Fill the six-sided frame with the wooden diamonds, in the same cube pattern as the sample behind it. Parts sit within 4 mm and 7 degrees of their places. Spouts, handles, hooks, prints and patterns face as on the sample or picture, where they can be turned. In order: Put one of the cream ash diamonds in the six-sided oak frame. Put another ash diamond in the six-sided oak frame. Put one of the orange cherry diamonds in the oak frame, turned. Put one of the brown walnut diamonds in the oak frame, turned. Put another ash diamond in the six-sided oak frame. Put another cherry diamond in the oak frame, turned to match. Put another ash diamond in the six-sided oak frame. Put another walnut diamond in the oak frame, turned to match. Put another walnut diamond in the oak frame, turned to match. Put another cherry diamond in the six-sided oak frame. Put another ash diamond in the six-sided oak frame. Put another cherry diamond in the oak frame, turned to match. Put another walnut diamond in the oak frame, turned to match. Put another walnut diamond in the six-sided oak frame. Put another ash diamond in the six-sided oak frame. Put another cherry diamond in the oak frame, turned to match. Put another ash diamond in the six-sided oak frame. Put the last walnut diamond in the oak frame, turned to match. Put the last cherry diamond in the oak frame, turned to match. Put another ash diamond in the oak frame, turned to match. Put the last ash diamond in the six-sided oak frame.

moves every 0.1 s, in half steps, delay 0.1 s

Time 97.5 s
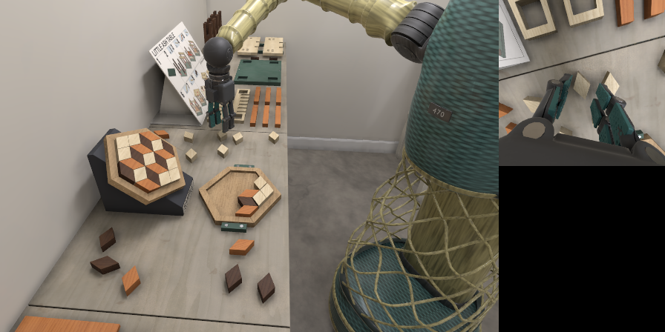C536 R475630496500600500581500442045e537536593

hold
R500500500
R500510500
R502520500
R502526500500498500500
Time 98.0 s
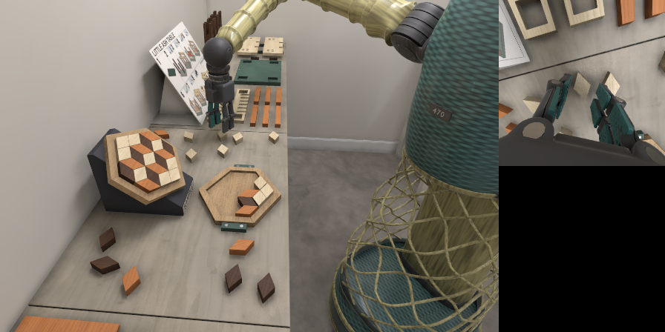C536 R475631496500600500581500442045e536537593

R500528500
R500520500
R502512500
hold
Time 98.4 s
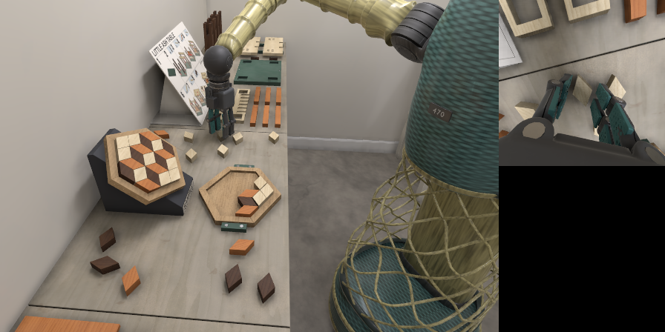C536 R475637496500600500582500443045e535537592

hold
R500498498500500500484
hold
hold
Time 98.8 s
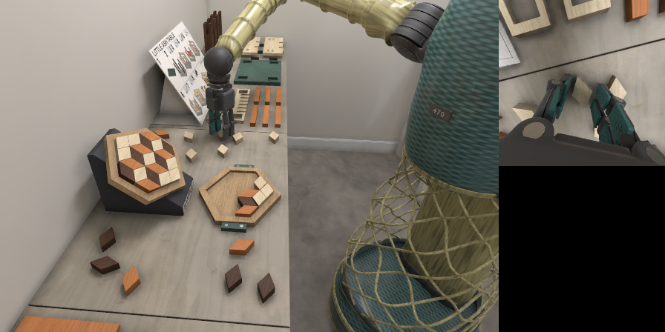C536 R475637496500600500582500443040e535537592

hold
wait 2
R501482496500500500490
R502464489500500500490
R505446468500500500490
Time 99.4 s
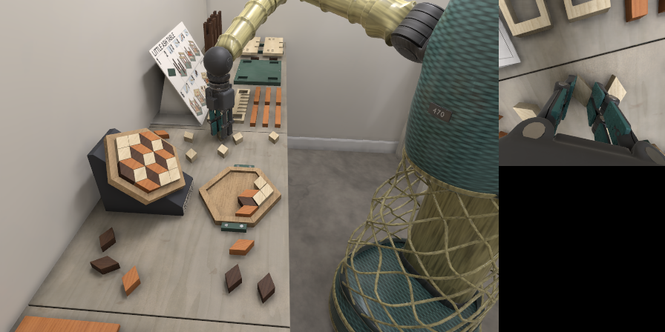C536 R475636496500600500582500443030e535537592

R510436444
R512446419
R513468405
R513486398e441454421
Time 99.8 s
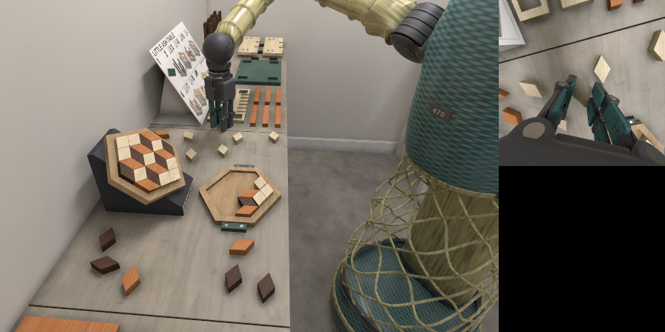C536 R477624482500600500582500443030e527525581

R515494398
R517500397
R515500398
R515500396
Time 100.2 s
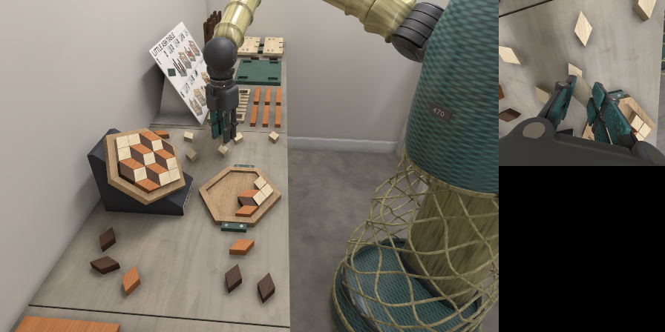C536 R480623463500600500582500443030e518519567

R515500396
R515500396
R513500396
R515500398e466488405
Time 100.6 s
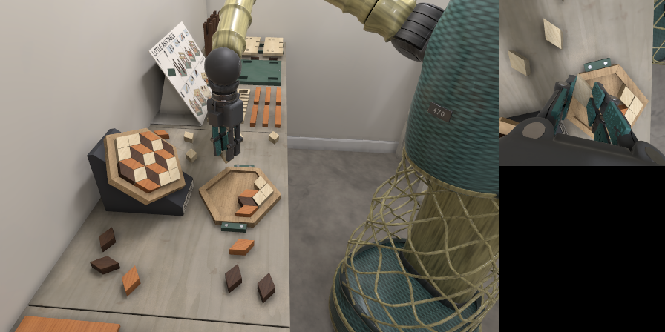C536 R484623438500600500582500443030e506511540

R515500398e468494407
R514502400e472496408
R514504402498498500500e476498407
R511518417e479506421
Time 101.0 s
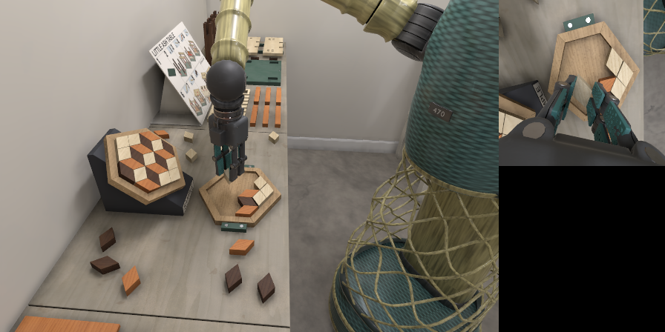C536 R487623419500600500582500443030e501510524

R508528439e483512436
R505528468e488514460
R501522487e492514485
hold
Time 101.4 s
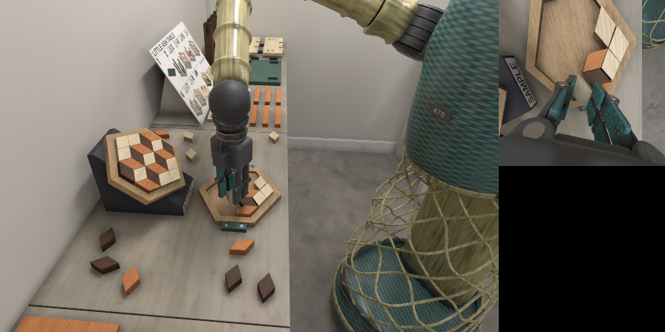C536 R490628405500600500582500443030e498512509

R500504500
hold
hold
R500506500
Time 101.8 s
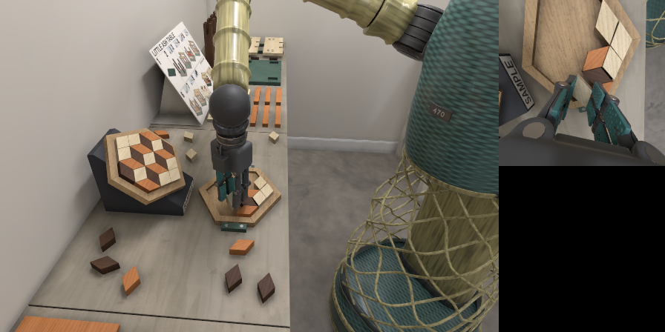C536 R490630405500600500582499443030e497513509

R502514500
R506518499
R510516498
R510510498
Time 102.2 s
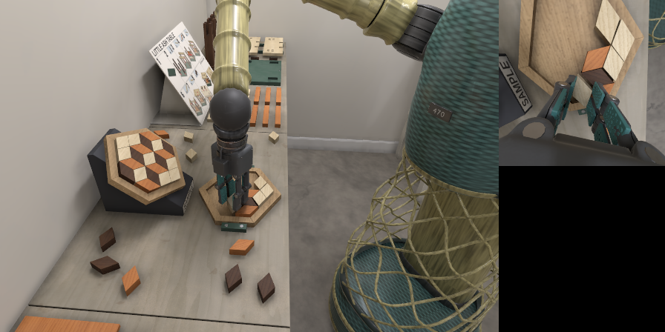C536 R490632404500600500582499443030e497514509

R508506498500500500515
hold
R502500500
hold
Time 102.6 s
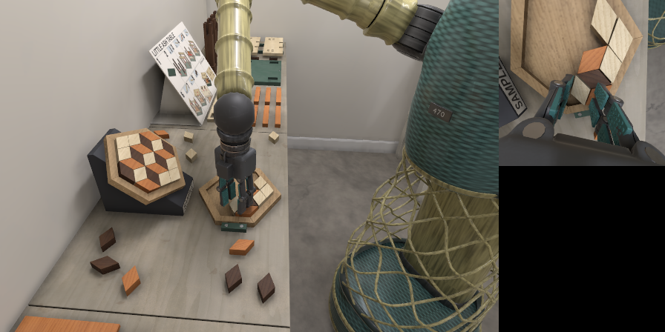C536 R492634404500600500582500443045e497515508

hold
hold
R500486492
R500474482500502500500
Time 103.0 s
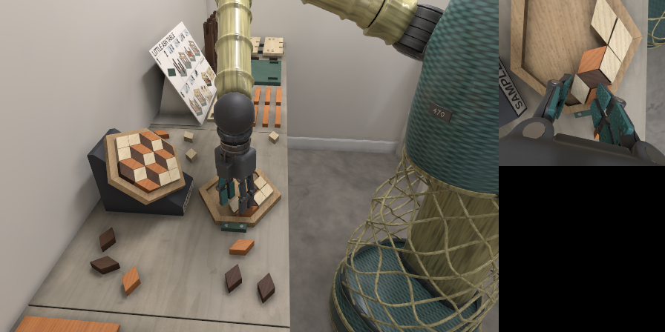C536 R492633404501600500582499443045e497514507

R499468453500506502500
R501472426500508500500
R501482407502510500500
R500494405500510500500
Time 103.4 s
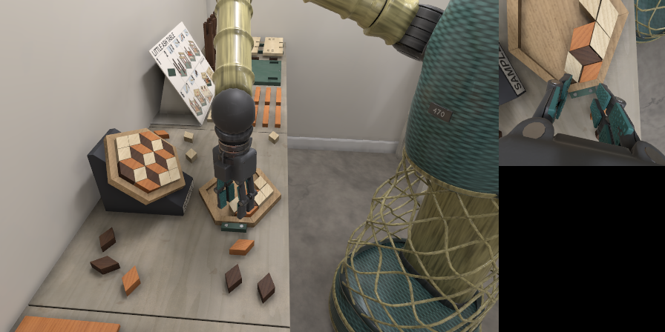C536 R492627390500600500579500439045e497512495

R500500405500510500500
R500502405500510500500
R500500403499508502500
R501502409499508502500
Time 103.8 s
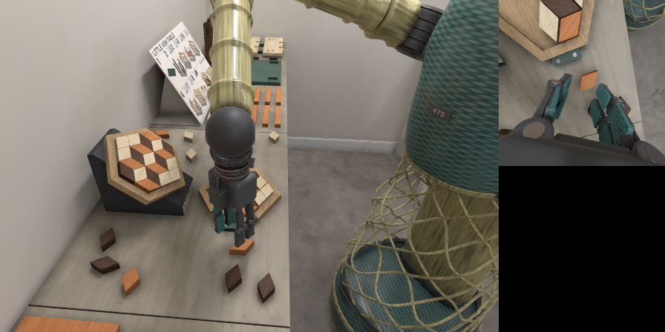C536 R492627369500600501575500433045e497514476

R500506422498508500500
R500512438498506500500
R501516459498504500500
R499512480
